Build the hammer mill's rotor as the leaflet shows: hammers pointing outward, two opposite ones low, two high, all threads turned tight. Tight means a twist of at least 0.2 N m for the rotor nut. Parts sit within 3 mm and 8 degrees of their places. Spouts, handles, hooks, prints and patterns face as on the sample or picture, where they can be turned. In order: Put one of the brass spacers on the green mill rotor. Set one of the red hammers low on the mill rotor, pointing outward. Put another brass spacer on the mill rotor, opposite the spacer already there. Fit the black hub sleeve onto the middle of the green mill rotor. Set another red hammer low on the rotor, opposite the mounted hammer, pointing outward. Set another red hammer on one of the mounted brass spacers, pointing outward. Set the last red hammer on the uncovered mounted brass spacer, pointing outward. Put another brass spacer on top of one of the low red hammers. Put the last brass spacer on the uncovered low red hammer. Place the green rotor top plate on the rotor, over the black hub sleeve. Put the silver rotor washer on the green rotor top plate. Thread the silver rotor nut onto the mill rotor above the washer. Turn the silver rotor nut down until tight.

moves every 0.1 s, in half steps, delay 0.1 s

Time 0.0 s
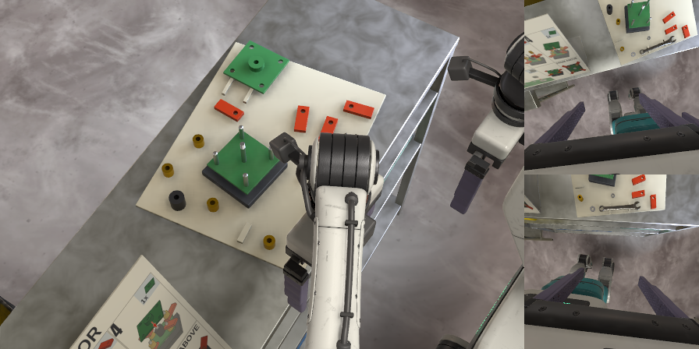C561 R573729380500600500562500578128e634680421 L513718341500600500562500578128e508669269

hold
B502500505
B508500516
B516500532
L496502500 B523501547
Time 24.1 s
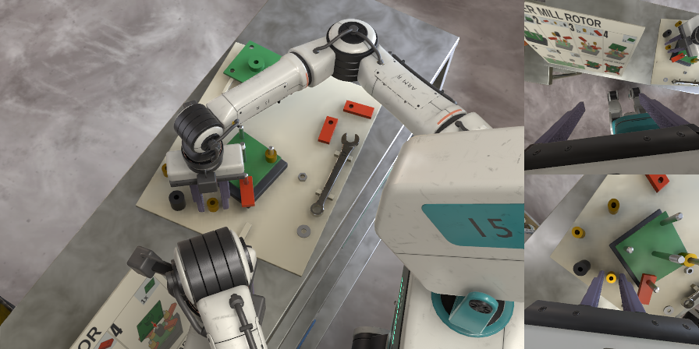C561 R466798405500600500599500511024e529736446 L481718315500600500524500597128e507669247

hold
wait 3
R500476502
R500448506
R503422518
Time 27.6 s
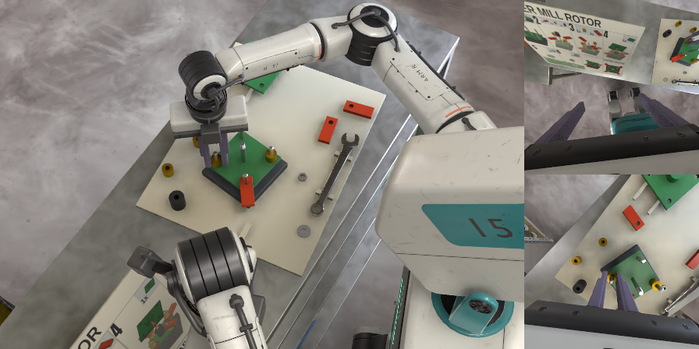C561 R468788423500600500599500511020e537732451 L481718315500600500524500597128e507669247

hold
hold
hold
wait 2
R500478500
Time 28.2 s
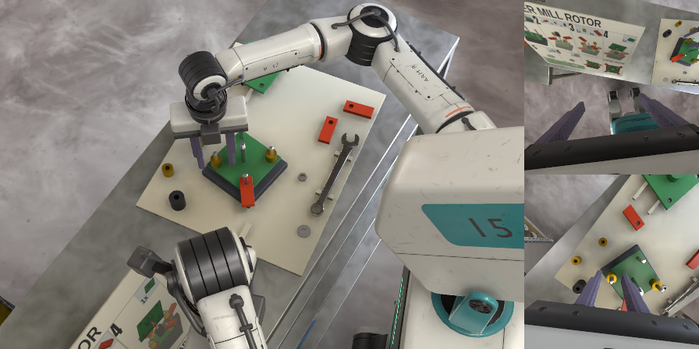C561 R468788423500600500599500511046e537732451 L481718315500600500524500597128e507669247

R496456496
R483442485
R468442472
R451472458
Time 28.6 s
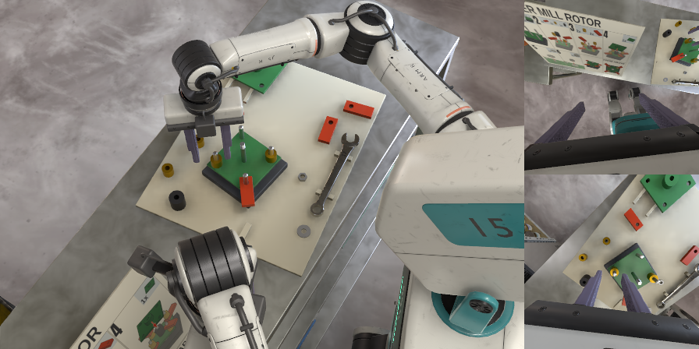C561 R466778421500600500599500511046e534729449 L481718315500600500524500597128e507669247

R441508450e443488454
R441536450e447504454
R445546454e453514457
R462548469
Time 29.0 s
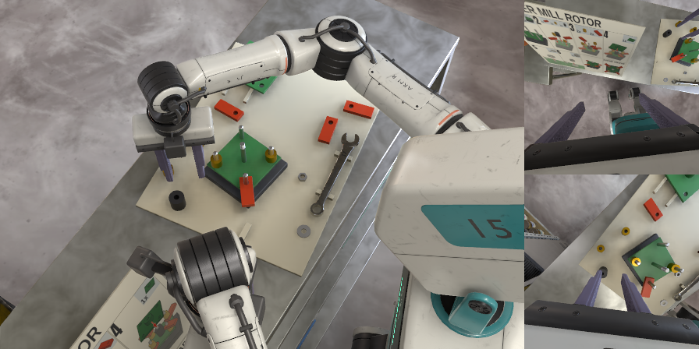C561 R453781410501600500599499511046e522727440 L481718315500600500524500597128e507669247

R481542485
R492526493
R498512498
hold
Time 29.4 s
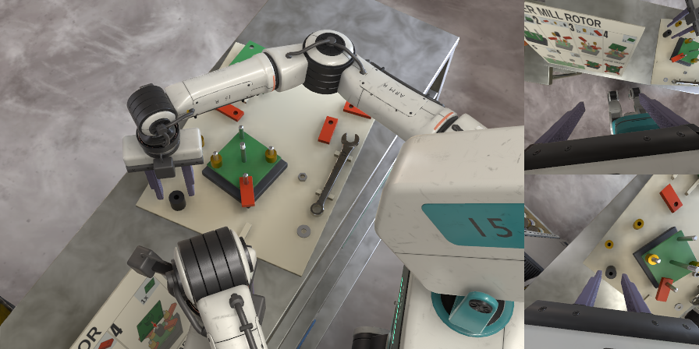C561 R449788407500600500599500511046e518730435 L481718315500600500524500597128e507669247

hold
hold
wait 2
R498522500
R498542502
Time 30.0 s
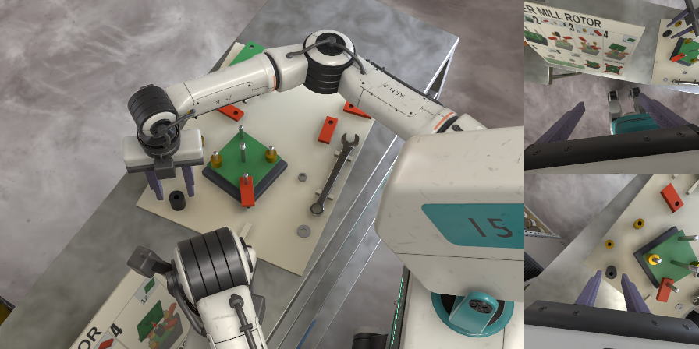C561 R449788407500600500599500511046e518730436 L481718315500600500524500597128e507669247

R500542502
R500530500
R500516500
hold
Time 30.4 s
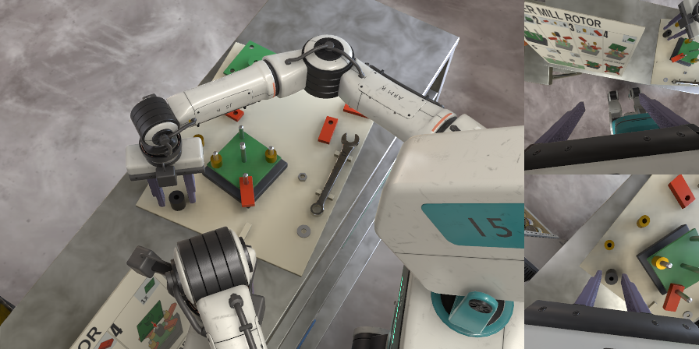C561 R449796407500600500599500511046e518734436 L481718315500600500524500597128e507669247

hold
hold
R500498500500500500478
hold
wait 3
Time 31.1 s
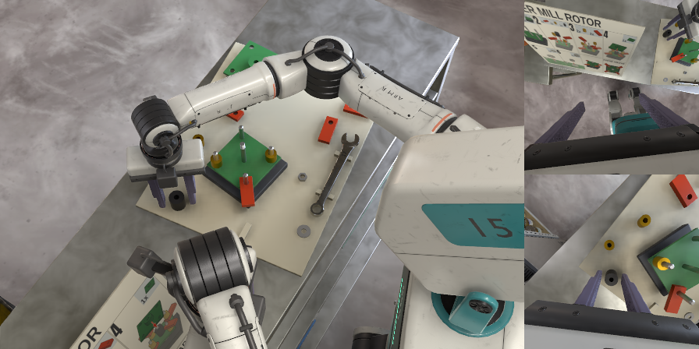C561 R449797407500600500599500511042e518734436 L481718315500600500524500597128e507669247

hold
hold
hold
R502478500
R508454503
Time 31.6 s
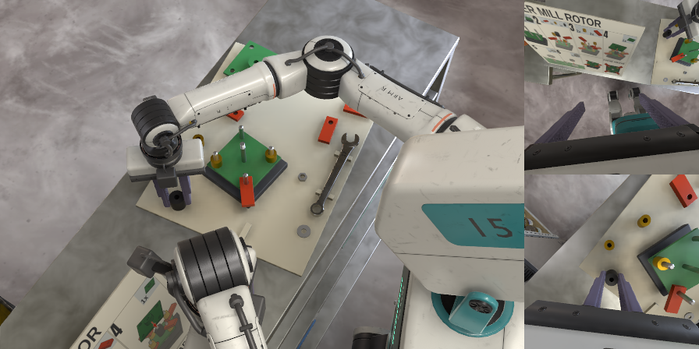C561 R449797407500600500599500511028e518734436 L481718315500600500524500597128e507669247

R519432509
R533422518
R548424525
R560432530
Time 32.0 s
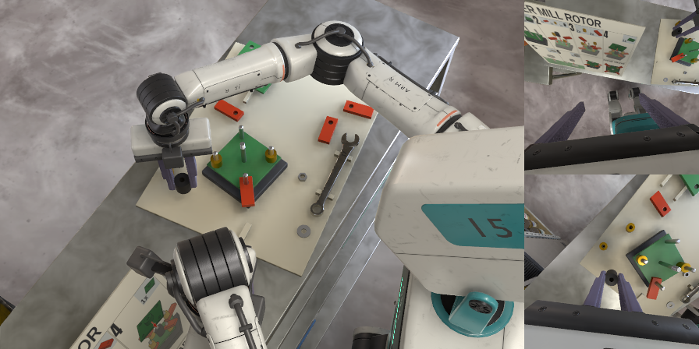C561 R454782410500600500599500511028e521729439 L481718315500600500524500597128e507669247

R568442537
R571450539e559470540
R575458541e569470541
R573466539
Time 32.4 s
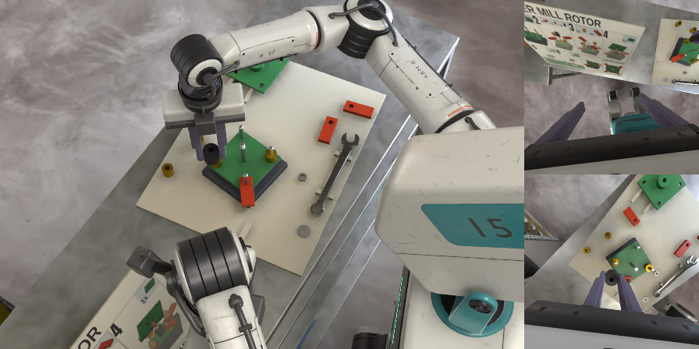C561 R469769418499600500599501511028e533723448 L481718315500600500524500597128e507669247

R558488530
R539508521
R519512509
R508506505
